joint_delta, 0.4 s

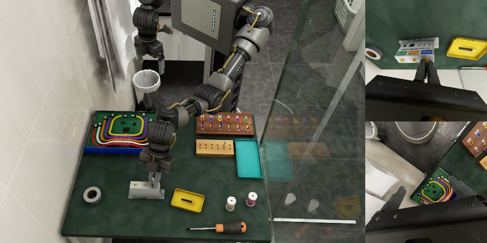R joints 142 -8 -129 101 -34 42 -158, 456 12 236, 0 0 -100, 0 100 0, 110. L joints 61 4 -8 53 32 -92 -12, 778 332 90, 37 11 -92, -32 95 -1, 8. Torso joints 657. Camera 1111 763 1077, -47 -42 -77, -66 75 0

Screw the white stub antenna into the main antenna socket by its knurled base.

R500500499499500500499500 L493486684522307483257492
